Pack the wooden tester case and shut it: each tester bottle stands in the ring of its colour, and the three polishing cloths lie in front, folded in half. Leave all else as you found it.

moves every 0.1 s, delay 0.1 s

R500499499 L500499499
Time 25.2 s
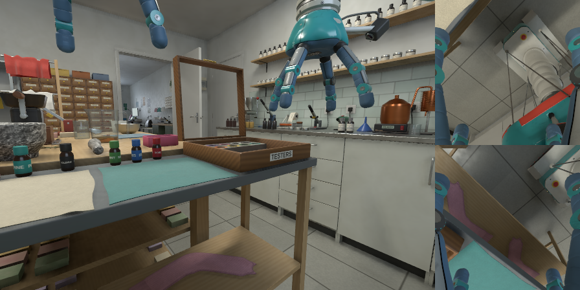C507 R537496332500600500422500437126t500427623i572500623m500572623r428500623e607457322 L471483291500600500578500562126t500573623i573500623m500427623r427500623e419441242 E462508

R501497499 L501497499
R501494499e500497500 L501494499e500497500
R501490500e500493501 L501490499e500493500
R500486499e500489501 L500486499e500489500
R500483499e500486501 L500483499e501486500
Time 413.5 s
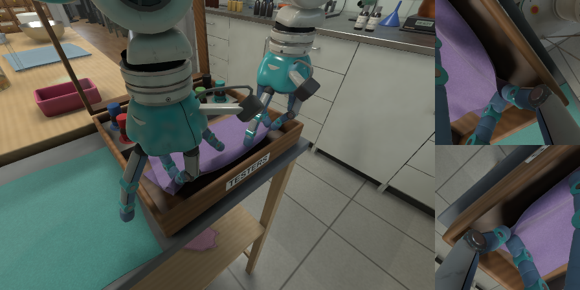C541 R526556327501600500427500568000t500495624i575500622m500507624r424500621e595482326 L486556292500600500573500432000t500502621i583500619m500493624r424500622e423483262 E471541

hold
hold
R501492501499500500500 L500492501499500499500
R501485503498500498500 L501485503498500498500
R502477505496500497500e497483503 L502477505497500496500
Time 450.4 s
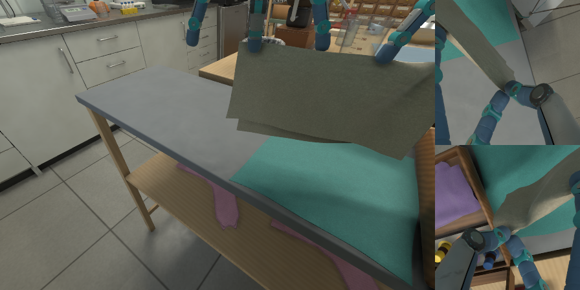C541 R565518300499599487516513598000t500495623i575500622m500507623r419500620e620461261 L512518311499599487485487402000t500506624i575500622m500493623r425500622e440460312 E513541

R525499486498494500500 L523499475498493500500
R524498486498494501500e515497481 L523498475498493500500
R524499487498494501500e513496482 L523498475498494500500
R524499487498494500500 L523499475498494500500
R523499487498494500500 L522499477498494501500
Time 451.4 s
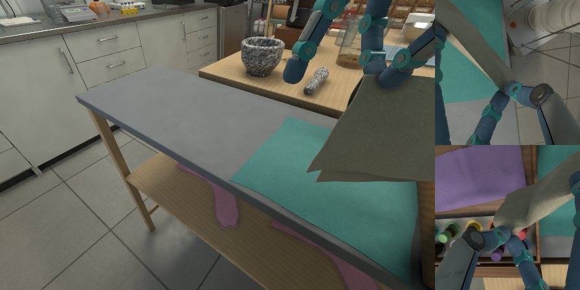C541 R588519288501598480494520598000t500494623i575500622m500507623r419500620e634460243 L535518288500598481507481402000t500506624i575500622m500493623r425500622e462461306 E513541

hold
hold
hold
hold
hold
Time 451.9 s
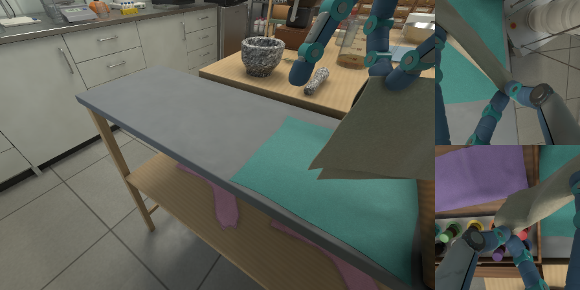C541 R588519288501598480494520598000t500494623i575500622m500507623r419500620e634460243 L535518288500598481507481402000t500506624i575500622m500493623r425500622e462461306 E513541

hold
hold
hold
hold
hold
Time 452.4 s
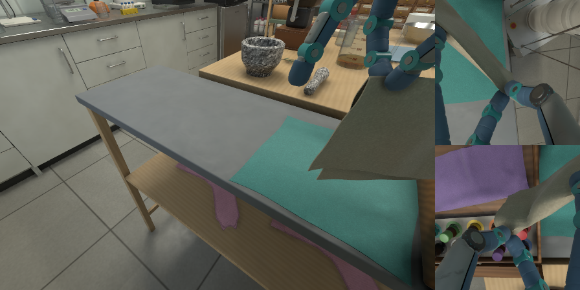C541 R588519288501598480494520598000t500494623i575500622m500507623r419500620e634460243 L535518288500598481507481402000t500506624i575500622m500493623r425500622e462461306 E513541

hold
hold
hold
hold
hold
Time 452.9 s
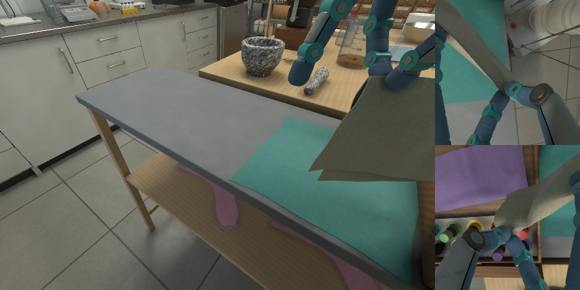C541 R588519288501598480494520598000t500494623i575500622m500507623r419500620e634460243 L535518288500598481507481402000t500506624i575500622m500493623r425500622e462461306 E513541

hold
B500500498
B500500490
B500500477
R501499498 L500498498 B500500463
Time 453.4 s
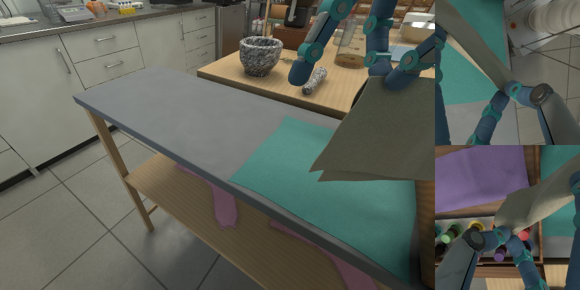C541 R588519288501598480494520598000t500494623i575500622m500507623r418500620e633460244 L535518288500598480507480402000t500506624i575500622m500493623r425500622e462461305 E513541

B500498453
R501499498 B500497444
L501499501 B500495436
L501499500 B501493429
B501491427
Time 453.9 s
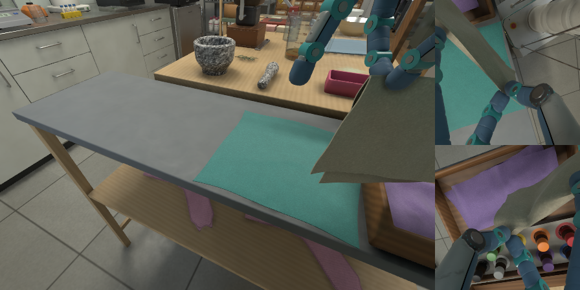C541 R589519288501598480494520598000t500495623i575500622m500507623r418500620e633460246 L535518288500598481507481402000t500506624i575500622m500493623r425500622e460461305 E513541

B500488429
B499485433
R500498500 L500499500 B499483436
B499480442
B499478450
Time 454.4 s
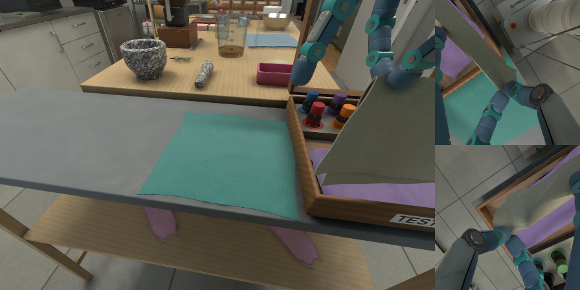C541 R589519288501598480494520598000t500495623i575500622m500507623r418500620e633460246 L535518288500598481507481402000t500505623i575500622m500493623r425500622e461461305 E513541

B499476459
R499499500 L499499500 B499474469
B500473478
hold
hold
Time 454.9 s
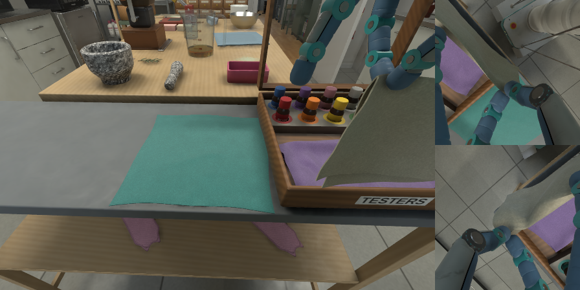C541 R589519288501598480494520598000t500495623i575500622m500507623r418500619e634460243 L535518288500598480507481402000t500505623i575500622m500493623r425500622e462461305 E513541

hold
R499499501
hold
hold
R500498498
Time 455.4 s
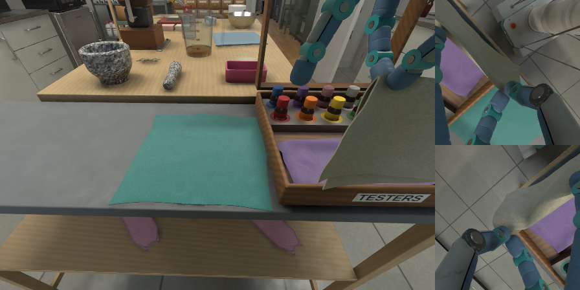C541 R589519288501598480494520598000t500495623i575500622m500507623r418500619e634460243 L535518288500598480507480402000t500505623i575500622m500493623r425500622e462461305 E513541

hold
hold
hold
B500500500
hold
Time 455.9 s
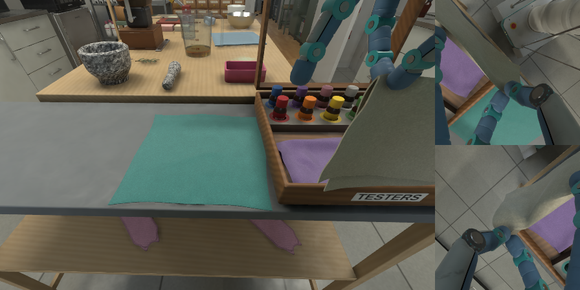C541 R589519288501598480494520598000t500495623i575500622m500507623r418500619e634460242 L535518288500598480507480402000t500505623i575500622m500493623r425500622e463461306 E513541

hold
R498499502500499500500 L498498501500499500500
R497500506 L497500505 E493500
E471500
R501497494 L501498495 E439500
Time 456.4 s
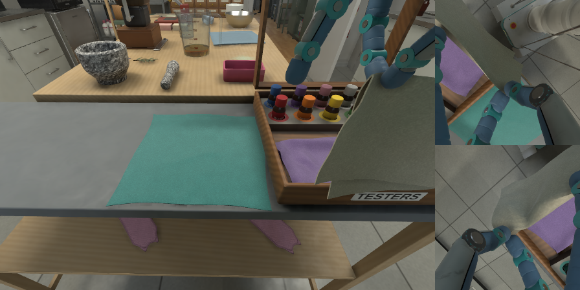C541 R586519292502598479490521597000t500495623i575500622m500507623r417500619e633460248 L532518289501598480511480403000t500505623i575500622m500493623r425500622e459461304 E511541

R502498495 L502498496500501500500 E407500
R502499499500501500500 L502499500500501500500 E386500
E382500
E398500
E429500
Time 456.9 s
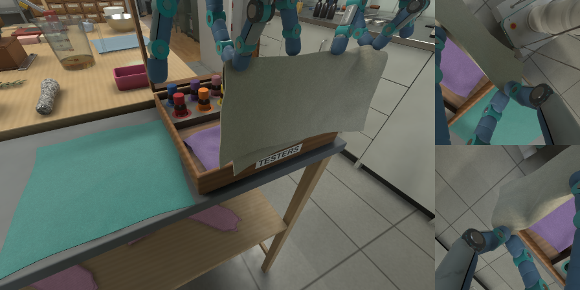C541 R546519325511598483445520581000t500495623i575500622m500507623r417500619e608460308 L500518298510598483555480419000t500505623i575500622m500493623r425500622e429461276 E482541

R500499498
L500499499
hold
R501498499
hold
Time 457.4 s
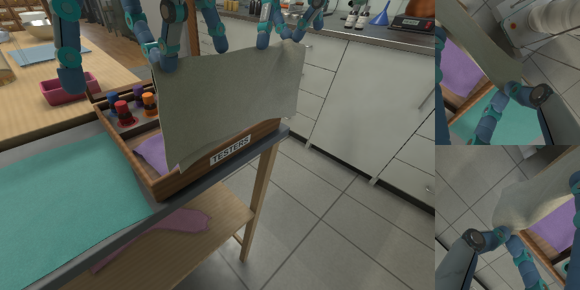C541 R527519332514598485431520570000t500495623i575500622m500507623r417500619e591460327 L487518296513598485569480431000t500505623i575500622m500493623r425500622e421461262 E472541

hold
hold
hold
hold
hold
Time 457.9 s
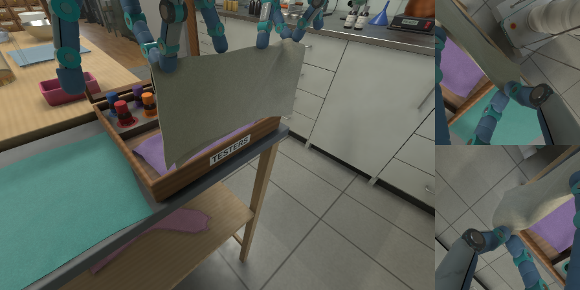C541 R527519332514598485431520570000t500495623i575500622m500507623r417500619e591460327 L487518296513598485569480431000t500505623i575500622m500493623r425500622e421461262 E471541

hold
hold
hold
hold
hold
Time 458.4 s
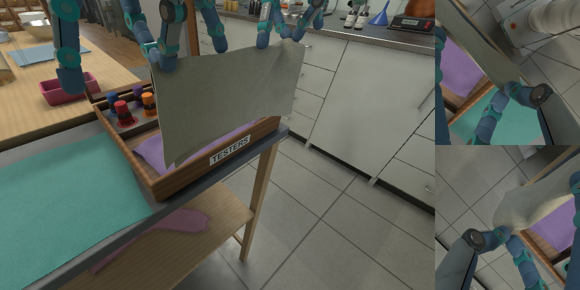C541 R527519332514598485431520570000t500495623i575500622m500507623r417500619e591460327 L487518296513598485569480431000t500505623i575500622m500493623r425500622e421461262 E471541

hold
hold
hold
hold
hold
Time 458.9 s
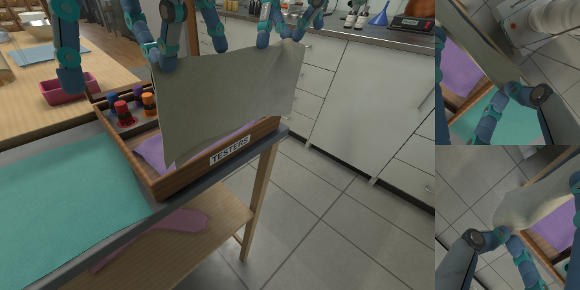C541 R527519332514598485431520570000t500495623i575500622m500507623r417500619e591460327 L487518296513598485569480431000t500505623i575500622m500493623r425500622e421461262 E471541

R500499499
hold
hold
hold
hold
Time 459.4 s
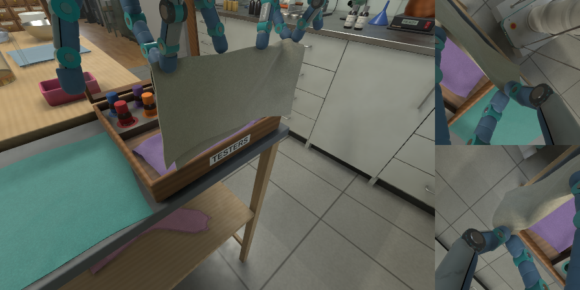C541 R527519332514598485431520570000t500495623i575500622m500507623r417500619e591460327 L487518296513598485569480431000t500505623i575500622m500493623r425500622e421461262 E471541

hold
hold
hold
R501501499500500501500 L502503498
R502504498 L503508497
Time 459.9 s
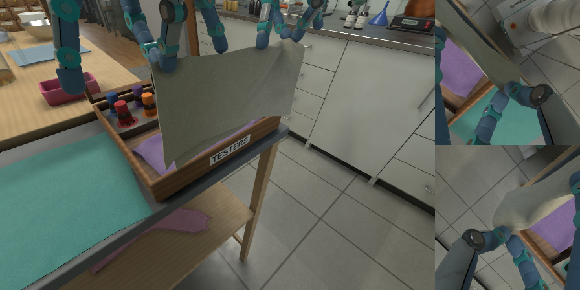C541 R527519332514598485431520570000t500495623i575500622m500507623r417500619e591460327 L487518296513598485569480431000t500505623i575500622m500493623r425500622e421461262 E471541

R504510497 L504512496
R505514496 L505515496
R504516496500499501500 L504517497
R503517497 L503517498
R502518500500500500500 L502517500
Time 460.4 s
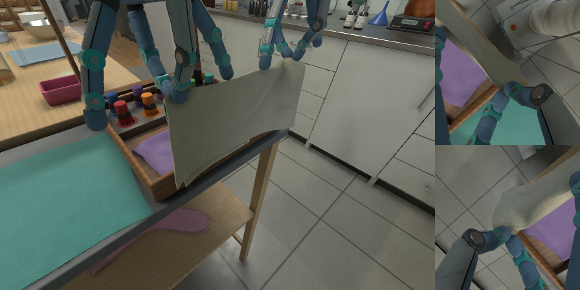C541 R529526331513598485430519569000t500495623i575500622m500507623r417500619e593462327 L489526295513598485569481431000t500505623i575500622m500493623r425500622e422465263 E471541

R500517502 L500516502
R496513506 L496514506
R493510509 L493511509
R490506512 L490506511
R489503513 L489502513
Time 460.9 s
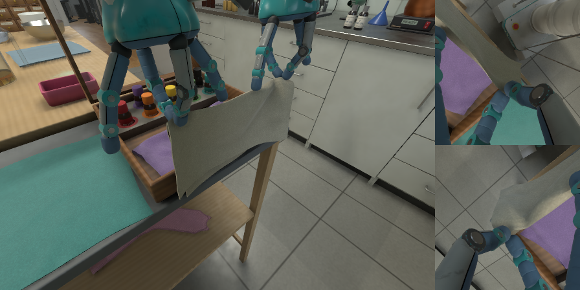C541 R527535334513598485431520569000t500495623i575500622m500507623r417500619e591467328 L487535298513598485569480431000t500505623i575500622m500493623r425500622e423470263 E471541

R488502513501500501500 L488502513
R489503513 L489503512
R489504512501500501500 L489505512501500501500
R489505511502500501500 L490506512502500501500
R489506512502500501500 L490506512502500502500
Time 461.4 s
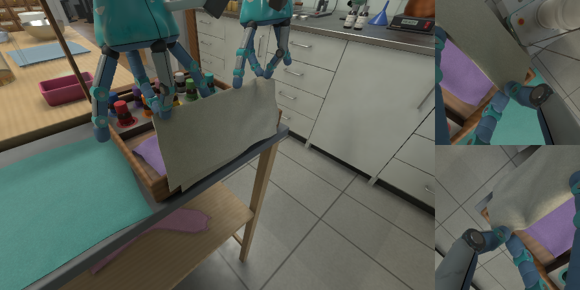C541 R521537341512598486430518569000t500495623i575500622m500507623r417500619e584470330 L481537306512598486570481431000t500505623i575500622m500493623r425500622e423472263 E471541

R490507512502500502500 L489507511502500502500
R490508511502500502500 L490507511502500502500
R490508510502500502500 L490508511502500501500
R490509510502500502500e489503502 L491509510502500501500
R491510510502500502500 L491510509502500502500
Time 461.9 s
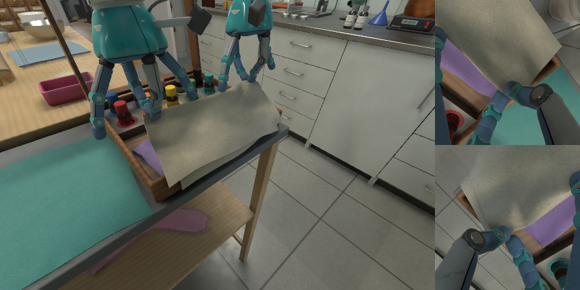C541 R514542349509599489430514570000t500495623i575500622m500507623r417500619e577474332 L474542313510599490570486430000t500505623i575500622m500493623r425500622e424475263 E471541

R491510509503500502500 L491510509502500502500
R492511509 L492511509502500502500
R492511509502500502500 L492511509503500502500
R492511508503500503500 L492511509503500502500
R492511508503500503500 L492512508503500503500
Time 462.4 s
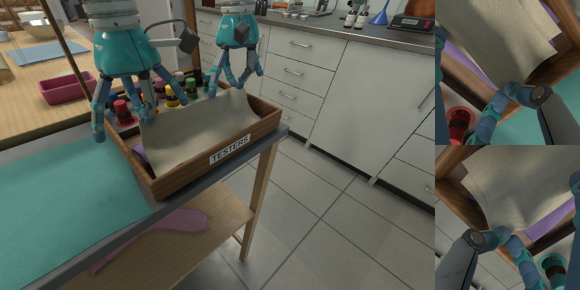C541 R510548354506600493429509570000t500495623i575500622m500507623r417500619e573476332 L470548318506600494570491430000t500505623i575500622m500493624r425500622e426478263 E471541

R493511508503500503500 L493512508503500503500
R492510509504500503500 L492510509503500503500
R492509509504500503500 L492509509503500503500
R493506507503500502500 L493506507503500502500
R495503505502500502500 L495504505503500502500
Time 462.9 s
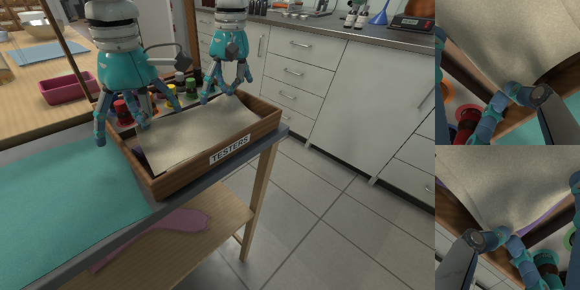C541 R505555359501600499429501570000t500495623i575500622m500507623r417500619e569481332 L465555323501600499571498429000t500505623i575500622m500493624r425500622e429481263 E471541

R497501502
hold
hold
hold
Rm500466470 Lm500534469
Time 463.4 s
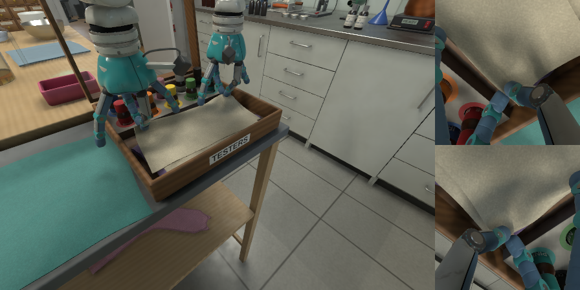C541 R504555360499600500429499570000t500495623i575500622m500507623r417500619e568482332 L464555324500600501571501429000t500505623i575500622m500493624r425500622e429482263 E471541

Rt500519486i505500497m500474479r496500497 Lt500481487i506500497m500527479r495500498
Rt500504495i514500492m500491493r493500495 Lt500496495i512500494m500509492r489500494
Rt500494499i515500491m500505499r488500491 Lt500507499i516500490m500495499r485500491
Rt500492500i515500490m500507500 Lt500508500i515500490m500493500
Rt500492501i510500492m500509501 Lt500508501i511500491m500492501r490500493
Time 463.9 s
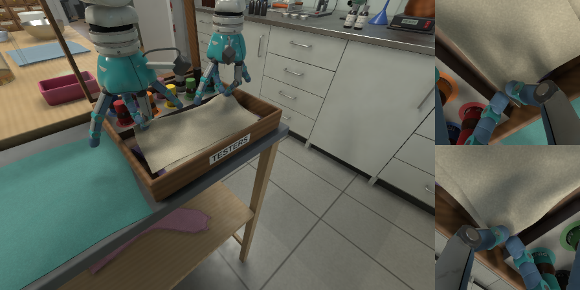C541 R504555360499600500429499570002t500492622i588500615m500507622r410500614e568482332 L464555324500600501571501429003t500508622i588500615m500492622r413500616e429482263 E471541

Rt500496501i506500495m500505501 Lt500504501m500495501r493500495
Rr497500498 Lt500501500i503500497m500499500r495500496
Rt500501500 Lt500499500r497500497
hold
hold
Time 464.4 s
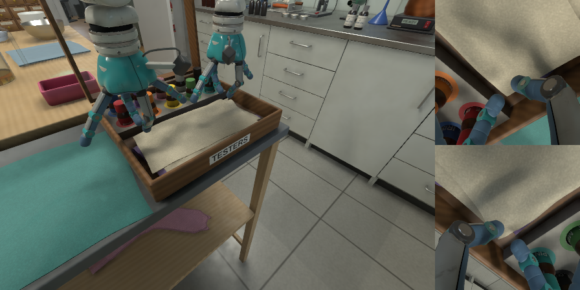C541 R504555360499600500429499570014t500486623i595500609m500514623r405500610e568482332 L464555324500600501571501429014t500514623i596500608m500487623r405500609e429482263 E471541

Ri501500500
R501496499t500497500m500502500r498500498 L500496499t500503500m500497500
R501493499 L501493499
R501487498t500498500 L501487498t500502500
R502480498 L502480498
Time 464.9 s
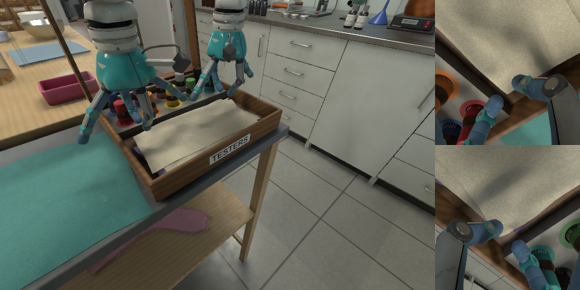C541 R504554360499600500429500570017t500484623i597500608m500515623r405500610e569481332 L465554324500600501571501429017t500516623i596500608m500485623r404500608e429481263 E471541

R502481498 L502481498
hold
L500497499
hold
hold
